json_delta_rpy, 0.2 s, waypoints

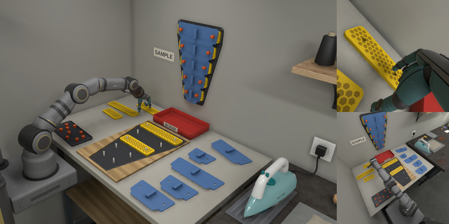R 711 47 37, 4 0 -100, 100 -1 4, 46, tips 13 -1 104, 12 79 106, 5 36 62. Base. Camera -373 -1127 809, 66 60 -44, 69 -72 4

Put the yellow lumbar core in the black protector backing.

{"arm": {"position": {"x": 1.1, "y": 0.3, "z": -13.5}, "thumb": {"thumb_x": -0.1, "thumb_y": 0.0, "thumb_z": 0.0}, "index": {"index_x": 0.0, "index_y": 0.2, "index_z": 0.0}, "middle": {"middle_x": 0.0, "middle_y": 0.0, "middle_z": 0.1}}, "base": {"forward": 0.0, "left": 0.1, "turn_left": 0.0}}
